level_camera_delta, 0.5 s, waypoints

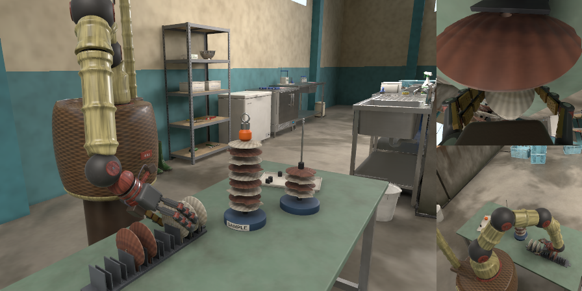R -126 429 827, 54 73 42, -78 25 57, 116. Base. Camera 490, 0 24 97, 100 2 0

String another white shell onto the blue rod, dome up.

R501500500499500500478 B499499500
